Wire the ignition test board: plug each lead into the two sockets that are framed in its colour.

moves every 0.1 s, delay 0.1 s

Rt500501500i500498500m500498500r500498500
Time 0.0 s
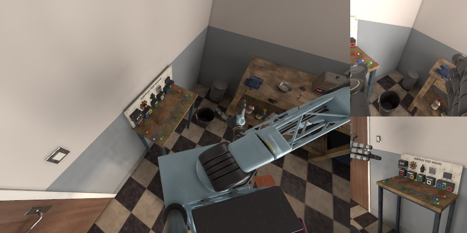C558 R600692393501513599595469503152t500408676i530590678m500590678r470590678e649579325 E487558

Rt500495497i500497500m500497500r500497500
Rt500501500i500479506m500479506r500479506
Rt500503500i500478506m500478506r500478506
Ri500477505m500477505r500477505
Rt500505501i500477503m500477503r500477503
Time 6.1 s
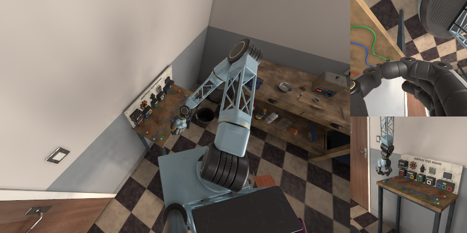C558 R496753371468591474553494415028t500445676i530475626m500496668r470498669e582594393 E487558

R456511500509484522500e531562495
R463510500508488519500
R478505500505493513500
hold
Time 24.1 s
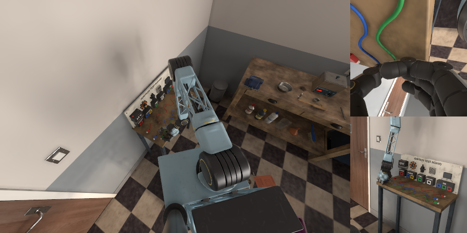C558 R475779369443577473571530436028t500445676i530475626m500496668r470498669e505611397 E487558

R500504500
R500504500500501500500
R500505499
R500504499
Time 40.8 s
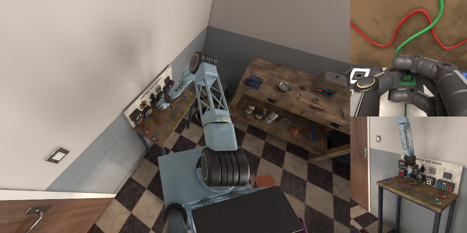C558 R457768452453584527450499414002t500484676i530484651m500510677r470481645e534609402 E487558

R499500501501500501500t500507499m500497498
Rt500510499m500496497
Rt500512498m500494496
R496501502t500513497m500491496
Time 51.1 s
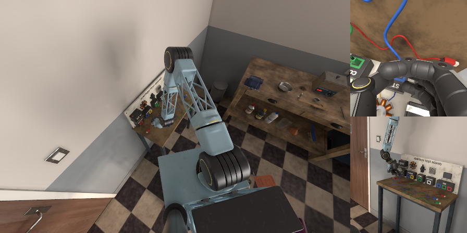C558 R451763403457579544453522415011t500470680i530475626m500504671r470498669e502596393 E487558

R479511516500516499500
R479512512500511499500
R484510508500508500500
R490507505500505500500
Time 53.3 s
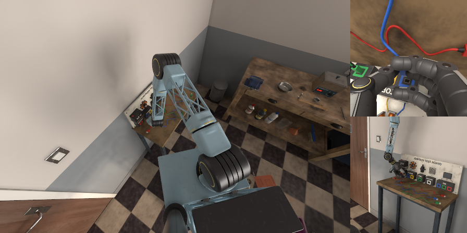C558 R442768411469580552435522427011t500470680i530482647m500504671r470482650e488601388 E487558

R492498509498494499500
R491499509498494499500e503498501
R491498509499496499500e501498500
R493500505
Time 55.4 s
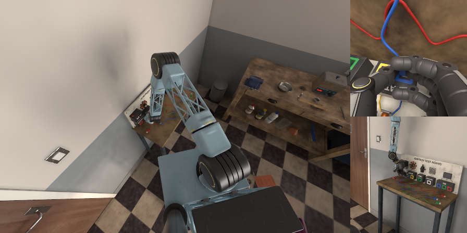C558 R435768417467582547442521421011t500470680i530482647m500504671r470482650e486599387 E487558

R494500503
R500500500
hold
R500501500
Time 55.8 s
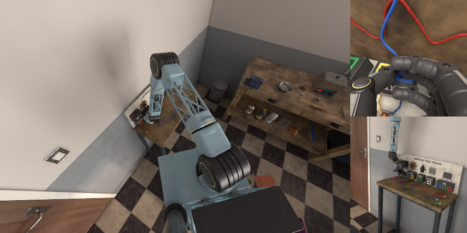C558 R435767417467582547442522421011t500470680i530482647m500504671r470482650e486599387 E487558

hold
hold
hold
hold
R498500501499499500500
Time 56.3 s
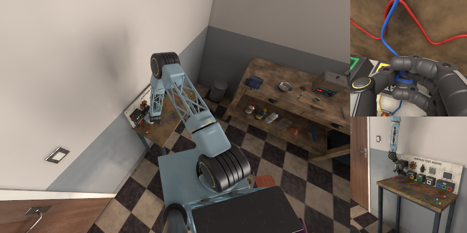C558 R435768416467582547442522421011t500470680i530482647m500504671r470482650e486599387 E487558

R497500501
hold
hold
hold
R499501500
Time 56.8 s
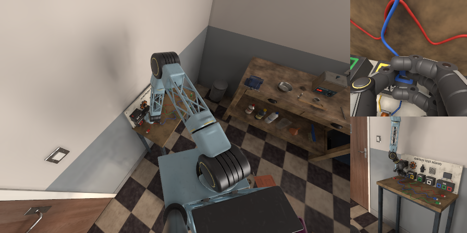C558 R435768416466582546443521421011t500470680i530482647m500504671r470482650e486599387 E487558

hold
R499500500
R499498499
R499498500
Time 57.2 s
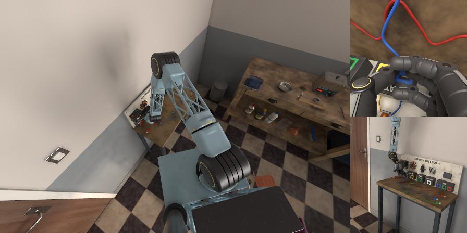C558 R435768416466582546443521421011t500470680i530482647m500504671r470482650e486599387 E487558

R498499501
R497500502
hold
hold
R499500501
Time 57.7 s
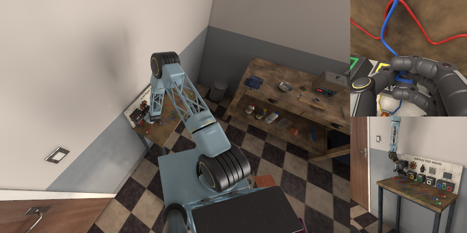C558 R435767416466582546443521421011t500470680i530482647m500504671r470482650e486598387 E487558

R500500501
R500500502
R500501501
R501502501
R500502502
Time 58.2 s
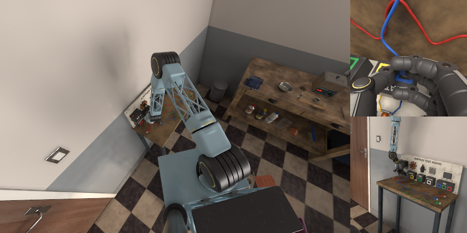C558 R435767417466582546443521421011t500470680i530482647m500504671r470482650e487599387 E487558

R498501502
R498500502
hold
hold
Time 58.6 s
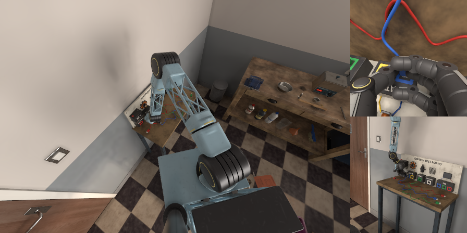C558 R435768417466582546443521421011t500470680i530482647m500504671r470482650e487599388 E487558

R499501500
hold
R499501499
R499500498
hold
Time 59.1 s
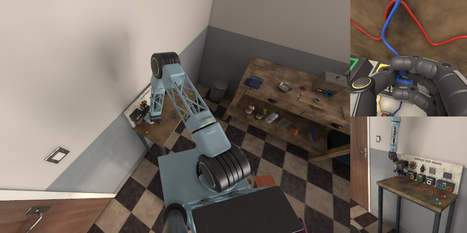C558 R435768416466582546443521421011t500470680i530482647m500504671r470482650e486599387 E487558

R497500499500500500500
hold
R497501501
R497500500
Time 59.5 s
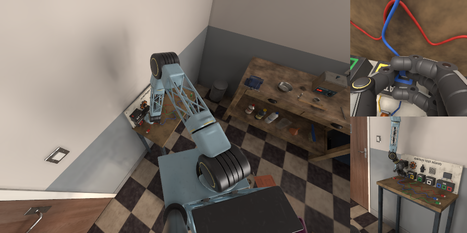C558 R435768416466582546442521421011t500470680i530482647m500504671r470482650e486599387 E487558

R498500499
R499499498
R498499499
R499499499
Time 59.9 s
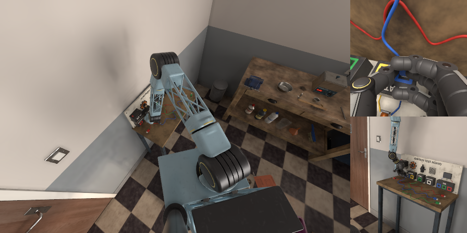C558 R435768416466582547442521421011t500470680i530482647m500504671r470482650e485599387 E487558

R500499499
R499499500
R498499500
R497499500
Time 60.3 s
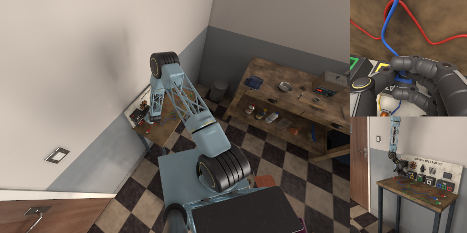C558 R435767416466582546442521421011t500470680i530482647m500504671r470482650e486598387 E487558

R497499501
R498500501
hold
R500499500
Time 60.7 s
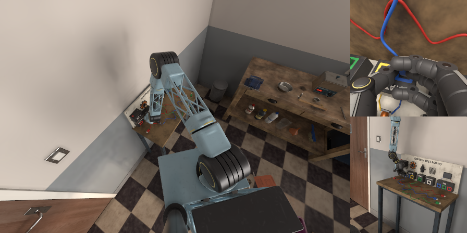C558 R435767416467582546442521421011t500470680i530482647m500504671r470482650e485598387 E487558

R500498501
R500499501
R501501501
R501501502
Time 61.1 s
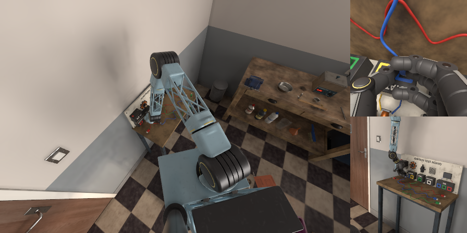C558 R435767416466582546442521421011t500470680i530482647m500504671r470482650e486598387 E487558

R500499503
hold
R498499502
R498501502
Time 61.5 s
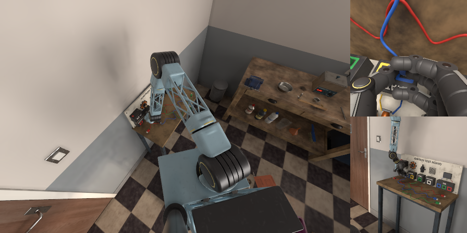C558 R435767417466582546443521421011t500470680i530482647m500504671r470482650e486598387 E487558

R499500502
R498499503
hold
R497499503
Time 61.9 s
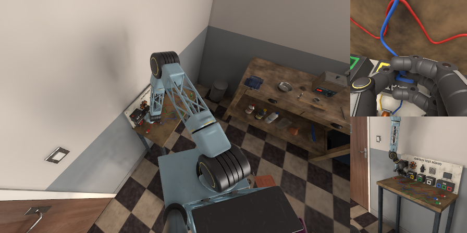C558 R435767417466582546443521421011t500470680i530482647m500504671r470482650e486598387 E487558

hold
hold
R497499503
R497499503500499500500
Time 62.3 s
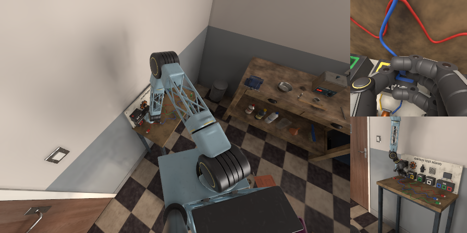C558 R435767417466582546443521421011t500470680i530482647m500504671r470482650e485598387 E487558

R496500504499499500500
R497500503
R498500502
hold
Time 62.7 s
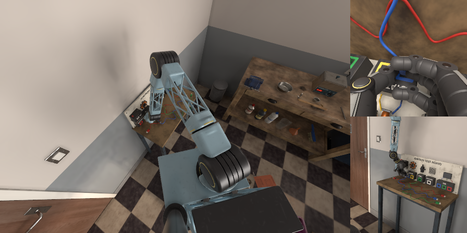C558 R435767417466583545443520420011t500470680i530482647m500504670r470482650e485597387 E487558

R499500501
R500499501
hold
R498500502
hold
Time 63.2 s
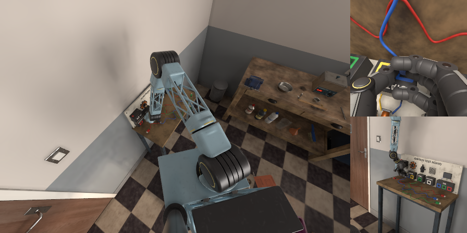C558 R435767417466583545443520420011t500470680i530482647m500504671r470482650e486597387 E487558

R497500502
R497499503
R499499503
R500500503
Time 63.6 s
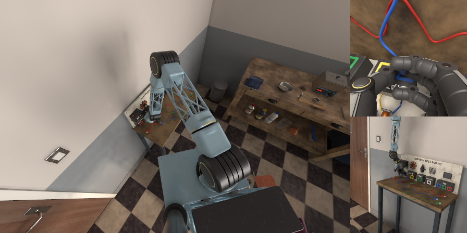C558 R435766417466583545443520420011t500470680i530482647m500504670r470482650e486597387 E487558

R500501502
R501502501
R500502502
R501501502
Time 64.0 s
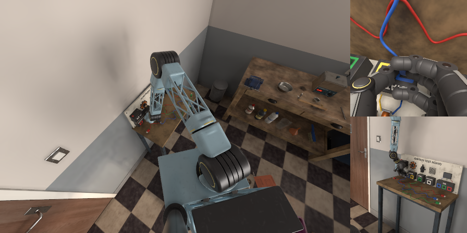C558 R435767417466583545443520420011t500470680i530482647m500504670r470482650e486597387 E487558

R500500501
hold
R500501500
R500500499
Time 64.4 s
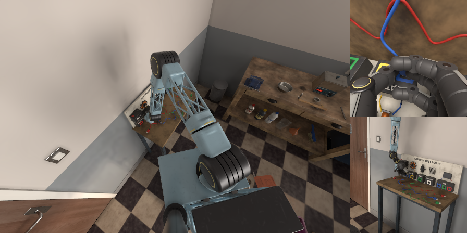C558 R435767417466583545443520420011t500470680i530482647m500505671r470482650e486598387 E487558

R499499499
R498499500
R497500501
hold
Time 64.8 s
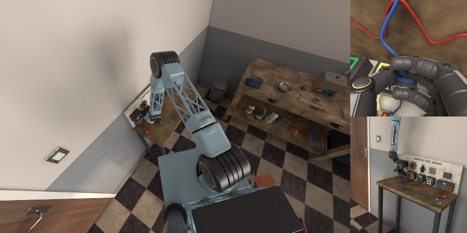C558 R435767417466583545443520420011t500470680i530482647m500504670r470482650e486597387 E487558

R498500500
hold
R499498499
hold
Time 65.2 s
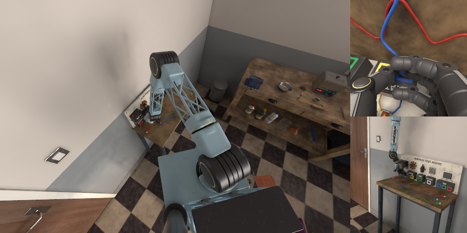C558 R435767416466583545443520420011t500470680i530482647m500504670r470482650e485597386 E487558

R500499499
R501499500
R500499500
R498499500
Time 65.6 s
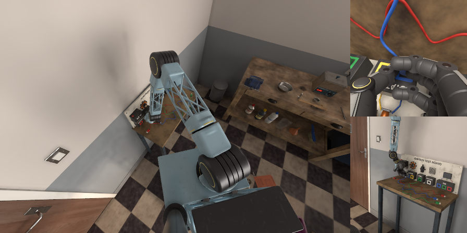C558 R435766416466583545443520420011t500470680i530482647m500504671r470482650e486597386 E487558

R498500500
R498500501
R498499501
R499499501
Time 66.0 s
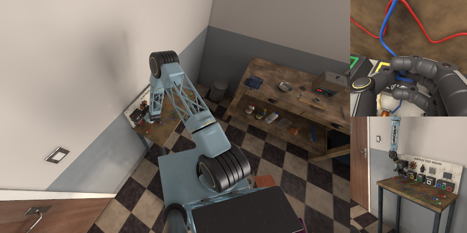C558 R435766416466583545443520420011t500470680i530482647m500504670r470482650e485597386 E487558

R500499501
hold
R501499502
R502500502
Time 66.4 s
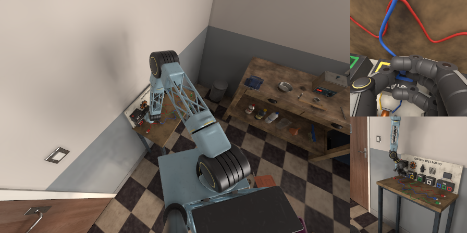C558 R435766417466583545443520420011t500470680i530482647m500504670r470482650e485597386 E487558

R501500502
R500500503
hold
R498500502
R498500503
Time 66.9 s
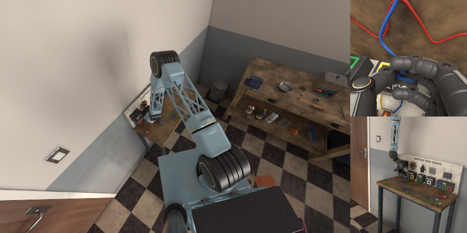C558 R435766417466583545443520420011t500470680i530482647m500505670r470482650e486597387 E487558

R500500503
R501500503
R501501503
R502502503
R501501501
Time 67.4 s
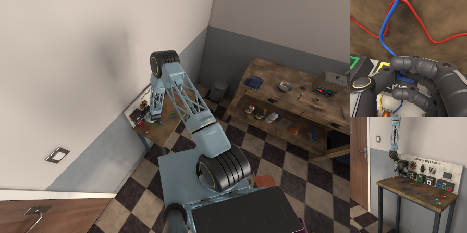C558 R436766417466583545444520420011t500471680i530482647m500505671r470482650e486597387 E487558

R499500501
R498499502
R498499502
R498500502
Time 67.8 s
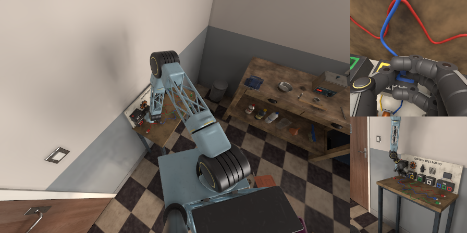C558 R436767417466583545444520420011t500471680i530482647m500505671r470482650e486597387 E487558

hold
R500502502
hold
R500502502
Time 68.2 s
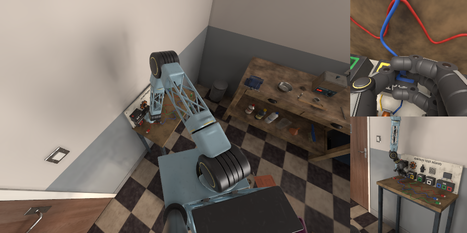C558 R435767417466583545443520420011t500471680i530482647m500505671r470482650e485597387 E487558

R500502500
hold
hold
R500500499
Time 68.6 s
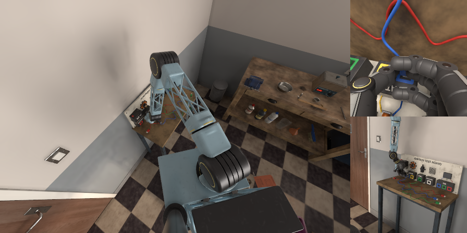C558 R436767417466583545443520420011t500471680i530482647m500505671r470482650e486598387 E487558

R499500499
R498500499
R497500500
hold
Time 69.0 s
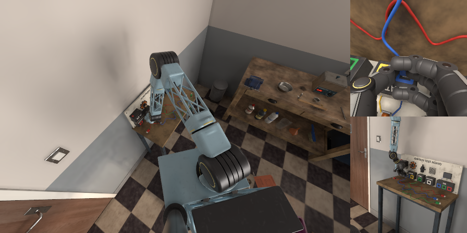C558 R436767417466583545443520420011t500471680i530482647m500505670r470482650e485598386 E487558

hold
R498501501
R498500500
R498499498
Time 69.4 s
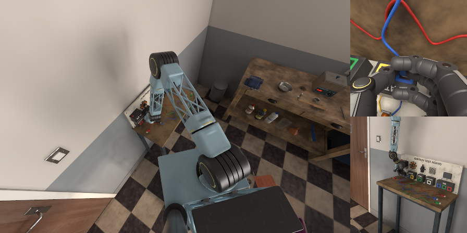C558 R435767417466583545443520420011t500471680i530482647m500505670r470482650e485598386 E487558

hold
R499500498
R499499498
hold
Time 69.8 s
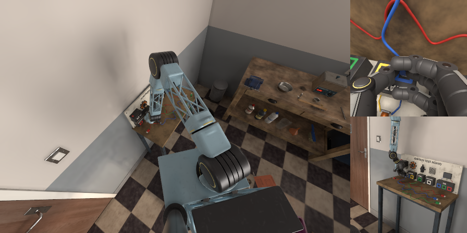C558 R435767416466583545443520420011t500471680i530482647m500505670r470482650e484598386 E487558

R497499499
R497500499
R497500499
hold
hold
